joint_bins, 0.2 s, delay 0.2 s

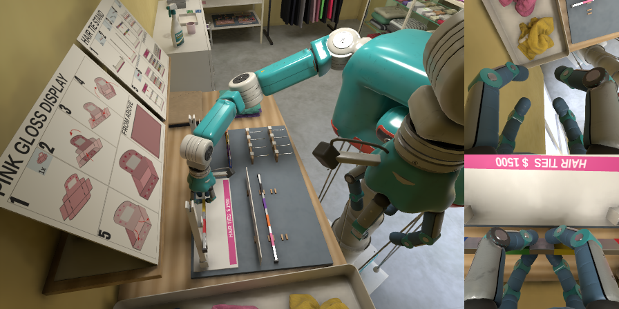R joints 59 38 -50 66 66 -89 16, 566 -277 160, 2 0 -100, 96 29 2, 17, tips 0 -14 121, 14 0 122, 0 16 122, -15 0 122. L joints 114 41 -75 62 -67 109 -40, 503 142 552, 0 0 -100, 0 -100 0, 42, tips 0 28 123, 28 0 123, 0 -28 123, -28 0 123. Torso joints 566. Base. Camera 750 185 861, -37 -58 -72, -82 57 -3

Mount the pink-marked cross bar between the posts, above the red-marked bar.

126 134 132 150 130 117 142 52 128 126 130 129 128 129 128 129 129 127 128 129 128 128 128 128 128 128 128 85 128 128 128 128 128 128 128 128 128 128 128 128 128 128 128 128
